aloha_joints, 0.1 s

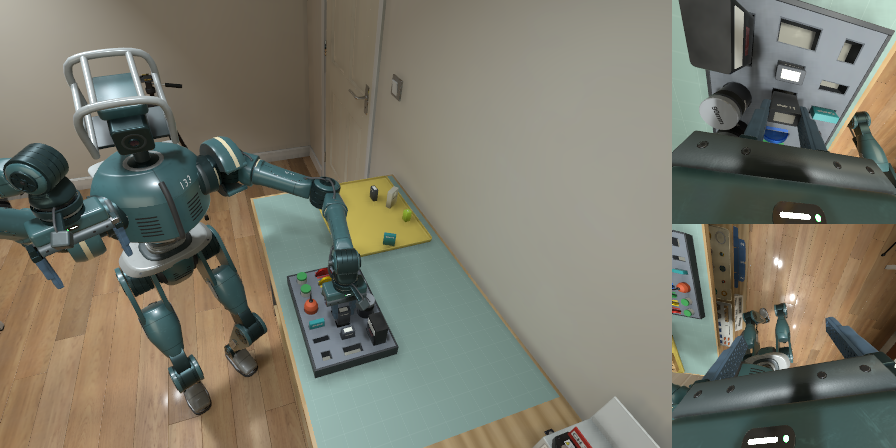R joints 158 40 -120 94 -41 106 -133, 355 -218 455, 0 0 -100, 0 -100 0, 110. L joints 78 37 -76 73 -101 93 10, 561 243 93, 0 0 -100, -42 -91 0, 37. Torso joints 384. Base. Camera 1002 -220 984, -54 52 -66, 68 73 2
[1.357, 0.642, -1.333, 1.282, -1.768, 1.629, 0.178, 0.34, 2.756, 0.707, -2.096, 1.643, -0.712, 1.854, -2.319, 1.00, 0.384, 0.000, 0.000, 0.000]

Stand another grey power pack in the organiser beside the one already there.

[1.346, 0.646, -1.332, 1.277, -1.769, 1.613, 0.169, 0.29, 2.756, 0.707, -2.096, 1.643, -0.712, 1.854, -2.319, 1.00, 0.384, 0.000, 0.000, 0.000]
